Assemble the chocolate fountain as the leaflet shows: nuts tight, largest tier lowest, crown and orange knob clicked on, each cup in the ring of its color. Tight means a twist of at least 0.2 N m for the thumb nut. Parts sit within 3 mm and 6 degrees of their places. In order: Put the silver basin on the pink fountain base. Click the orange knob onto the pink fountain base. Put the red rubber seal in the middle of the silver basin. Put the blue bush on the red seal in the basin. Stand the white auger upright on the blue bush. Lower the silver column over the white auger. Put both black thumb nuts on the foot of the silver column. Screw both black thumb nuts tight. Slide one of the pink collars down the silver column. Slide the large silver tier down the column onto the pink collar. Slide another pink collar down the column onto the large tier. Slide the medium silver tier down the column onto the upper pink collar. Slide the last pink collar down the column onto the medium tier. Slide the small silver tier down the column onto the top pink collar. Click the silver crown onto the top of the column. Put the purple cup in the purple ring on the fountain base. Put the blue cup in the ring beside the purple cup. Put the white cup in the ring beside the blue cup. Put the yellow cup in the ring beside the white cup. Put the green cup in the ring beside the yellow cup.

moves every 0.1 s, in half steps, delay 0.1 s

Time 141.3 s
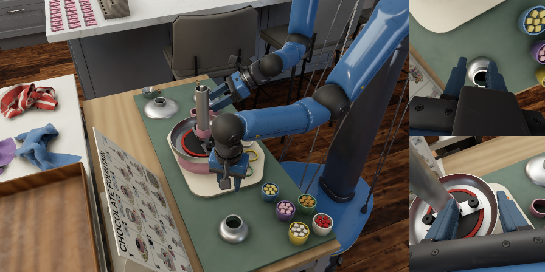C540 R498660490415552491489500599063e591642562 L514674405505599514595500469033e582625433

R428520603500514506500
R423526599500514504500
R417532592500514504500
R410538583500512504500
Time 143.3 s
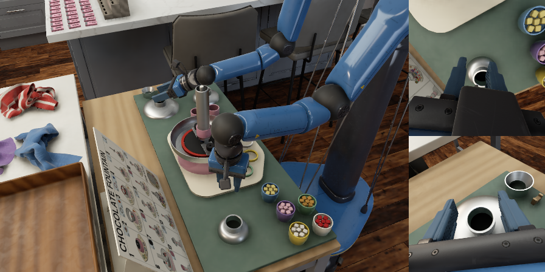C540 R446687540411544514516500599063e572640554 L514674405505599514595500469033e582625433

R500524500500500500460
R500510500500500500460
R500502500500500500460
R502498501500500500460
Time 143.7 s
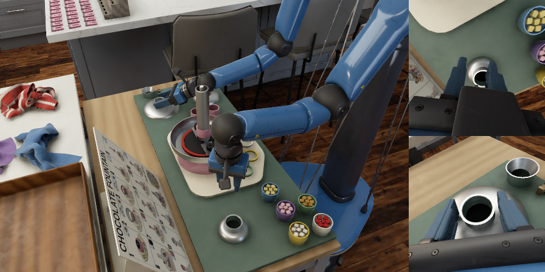C540 R446694540411544514515500599053e570640553 L514674405505599514595500469033e582625433

R502498501500500500490
R500498500500500500490
R500498500500500500490
R500490500
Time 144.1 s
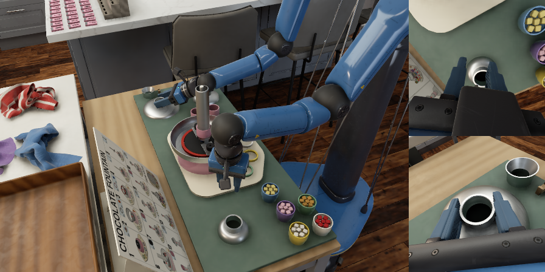C540 R446694540411544514515500599049e570640553 L514674405505599514595500469033e582625433

R501478498
R505456493
R510438485500498500500
R520422469500496500500
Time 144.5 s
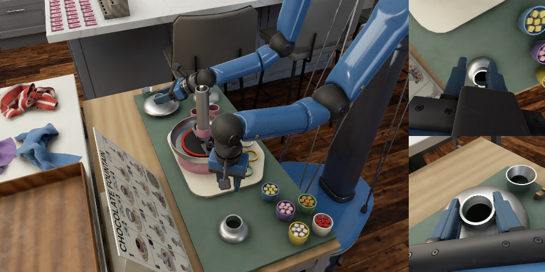C540 R447687539411544514515500599049e572640553 L514674405505599514595500469033e582625433

R530412451502494501500
R537406437502492501500
R542404430499490502500
R542406430499490502500
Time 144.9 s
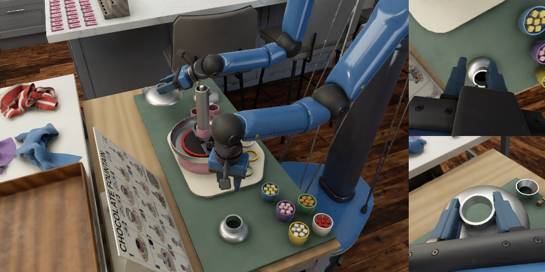C540 R455665526411544508509500600049e580641554 L514674404505599514595500469033e582625433

R542406430500492500500
R542404430500492500500
R540404430500490500500
R540404430500490500500
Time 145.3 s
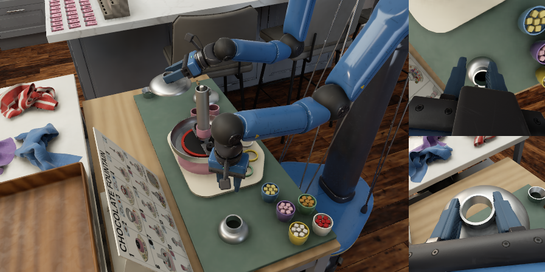C540 R465644511410544502502500600049e580641553 L514674405505599514595500469033e582625433

R542404430499490502500
R542402430499492502500
R541404428500492500500
R541406428500490500500
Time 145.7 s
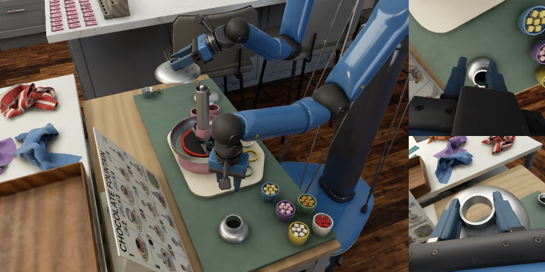C540 R473626497410544497496500600049e577640548 L514674405505599514595500469033e582625433

R543416429500490500500
R547444424500490500500
R550476416500490500500
R550512414499490502500
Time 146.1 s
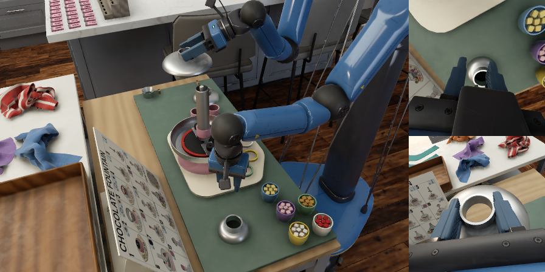C540 R483611481411544490488499599049e571637537 L514674404505599514595500469033e582625433

R549534418497490501500
R538534440500492500500
R523522462500494500500
R511510483
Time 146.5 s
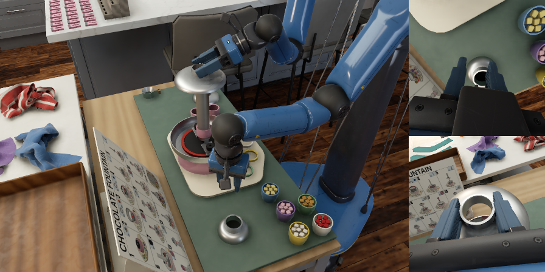C540 R493618464412544484482500598049e575637533 L514674404505599514595500469033e582625433

hold
hold
hold
hold
hold
